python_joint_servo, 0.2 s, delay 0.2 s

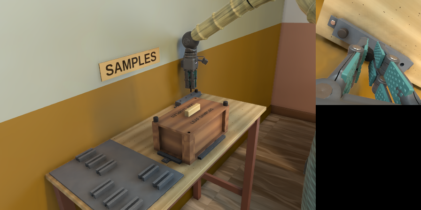R joints 132 30 12 79 -35 -57 -11, 855 -455 81, 0 0 -100, -28 96 0, 13. Torso joints 505. Camera 125 539 507, 65 -65 -40, -73 -68 -6
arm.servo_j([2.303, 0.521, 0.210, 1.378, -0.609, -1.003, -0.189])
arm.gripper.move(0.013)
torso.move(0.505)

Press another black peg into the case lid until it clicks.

arm.servo_j([2.435, 0.468, 0.193, 1.542, -0.591, -0.988, -0.096])
arm.gripper.move(0.007)
